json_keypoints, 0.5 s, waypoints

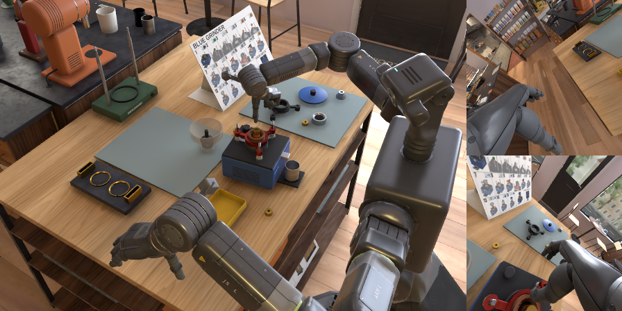R 502 -283 201, 1 -1 -100, -7 -100 1, 72, tips 15 3 124, 24 90 125, 6 90 125, -10 40 66, -22 39 59. L 398 487 409, 0 0 -100, -100 0 0, 96, tips 15 12 123, 21 -106 124, 4 -106 125, -13 -107 122, -28 -104 102. Base. Camera 27 858 1142, 34 -65 -68, -90 -44 -2
{"right": {"points": [501.1, -282.3, 321.2, 505.4, -237.1, 200.9, 499.0, -329.0, 201.4], "thumb": [15.2, 3.2, 124.1], "index": [24.1, 90.3, 125.3], "middle": [6.3, 90.4, 124.8], "ring": [-10.2, 40.1, 66.1], "little": [-21.7, 39.0, 59.4]}, "left": {"points": [398.1, 487.0, 529.2, 340.3, 487.2, 409.1, 456.3, 487.1, 409.3], "thumb": [15.0, 12.0, 123.1], "index": [21.1, -105.6, 124.2], "middle": [4.0, -106.2, 125.3], "ring": [-12.6, -106.9, 121.5], "little": [-28.2, -104.4, 102.2]}, "base": [0.0, 0.0, 0.000]}

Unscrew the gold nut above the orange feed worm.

{"right": {"points": [493.1, -212.8, 332.1, 504.4, -168.6, 212.0, 481.2, -257.4, 212.2], "thumb": [15.2, 2.9, 124.2], "index": [24.1, 90.6, 125.2], "middle": [6.3, 90.2, 124.8], "ring": [-10.3, 40.0, 66.1], "little": [-21.2, 38.9, 59.2]}, "left": {"points": [398.5, 487.4, 528.1, 340.7, 487.6, 408.0, 456.7, 487.5, 408.2]}}
